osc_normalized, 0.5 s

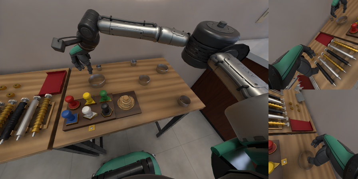R 564 98 113, 0 0 -100, 70 71 0, 44, tips 15 17 124, 24 77 125, 7 76 126, -10 40 66, -21 39 59. L 417 474 203, 0 0 -100, -94 35 0, 42, tips 15 -18 124, 24 -76 125, 7 -75 125, -10 -41 66, -22 -39 59. Base. Camera 170 -23 398, 60 -21 -77, -26 -96 6

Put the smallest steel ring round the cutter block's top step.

[0.645, -0.216, -0.060, 0.000, 0.000, 0.000, 0.08, 0.000, 0.000, 0.000, 0.000, 0.000, 0.000, 0.000, 0.000, 0.000, 0.000, 0.000, 0.000, 0.000, 0.000, 0.000, 0.000, 0.000, 0.000, 0.000, 0.000, 0.000, 0.12, 0.000, 0.000, 0.000, 0.000, 0.000, 0.000, 0.000, 0.000, 0.000, 0.000, 0.000, 0.000, 0.000, 0.000, 0.000, 0.000, 0.000, 0.000]
